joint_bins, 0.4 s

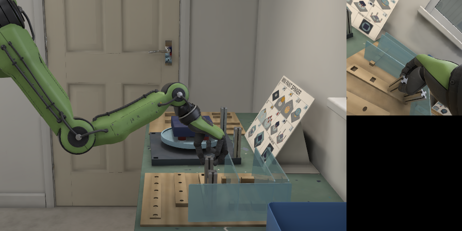R joints 25 13 89 -80 20, 607 -281 138, -1 0 -100, 93 -37 -1, 18, tips 15 29 124, 24 62 125, 7 62 125, -10 41 58. Torso joints 770. Base. Camera 4 -1436 627, 37 89 -27, 92 -39 1

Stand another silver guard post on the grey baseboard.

147 131 153 84 129 9 128 128 128 128 128 128 127 127 128 128 130 126 128 128 128 128
